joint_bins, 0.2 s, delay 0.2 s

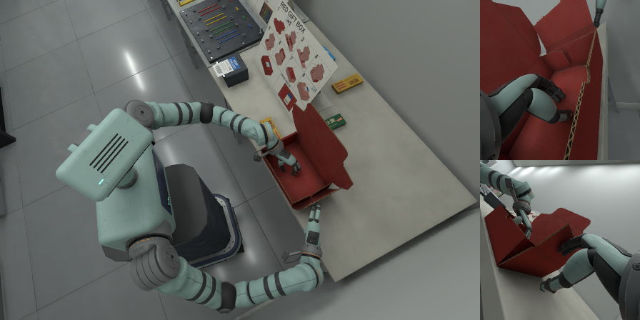R joints 24 28 9 93 118 -73 -43, 545 -215 929, 41 62 -67, 36 56 74, 66, tips 13 0 105, 17 78 105, 4 79 105. L joints 51 25 -39 93 66 -71 41, 535 -17 868, -4 -27 -96, -79 60 -14, 25, tips 12 -21 105, 18 -59 105, 4 -59 105. Torso joints 229. Base. Camera 350 -337 1859, 1 40 -92, 95 -29 -11

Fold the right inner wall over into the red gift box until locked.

158 132 109 95 151 94 128 208 128 128 128 128 128 128 128 128 128 128 128 128 128 128 128 128 104 128 129 128 128 128 128 128 128 128 128 128 128 128
